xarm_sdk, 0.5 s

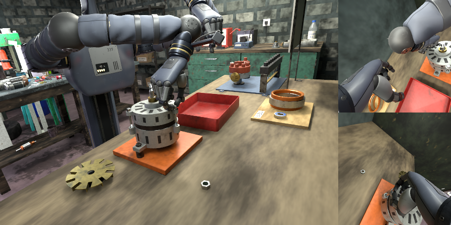R 581 -20 141, 0 0 -100, 19 -98 0, 0, tips 18 37 106, 19 58 109, 6 44 68, -10 40 60, -21 40 55. L 511 179 274, 0 0 -100, -97 25 0, 45, tips 15 -6 125, 15 -87 125, 6 -44 74, -10 -40 66, -21 -39 60. Camera 1002 -344 345, -75 55 -37, 62 78 -9
right.set_servo_cartesian([580.8, -20.2, 141.3, 179.9, 0.0, 11.0])
right.set_gripper_position(0)
right.move_thumb(17.5, 37.2, 105.6)
right.move_index(18.6, 57.5, 108.7)
right.move_middle(6.3, 43.5, 68.2)
right.move_ring(-9.6, 40.2, 60.4)
right.move_little(-20.6, 39.6, 54.7)
left.set_servo_cartesian([511.2, 179.1, 273.8, 179.8, -0.1, -104.6])
left.set_gripper_position(394)
left.move_thumb(15.0, -6.0, 124.6)
left.move_index(15.1, -87.5, 125.2)
left.move_middle(6.3, -43.6, 73.8)
left.move_ring(-9.8, -40.0, 66.4)
left.move_little(-21.3, -39.0, 59.7)

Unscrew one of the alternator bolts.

right.set_servo_cartesian([581.9, -19.8, 140.2, 179.7, 0.0, 29.2])
right.move_thumb(20.7, 56.6, 91.5)
right.move_index(23.6, 35.5, 90.7)
right.move_middle(6.3, 44.6, 62.8)
right.move_ring(-9.6, 41.1, 57.0)
right.move_little(-21.1, 40.5, 52.0)
left.set_servo_cartesian([511.4, 179.3, 273.7, 179.8, -0.1, -104.6])
left.move_thumb(15.0, -6.3, 124.6)
left.move_index(15.2, -87.5, 125.1)
left.move_middle(6.3, -43.6, 73.9)
left.move_ring(-9.9, -40.6, 66.2)
left.move_little(-20.7, -38.8, 59.7)
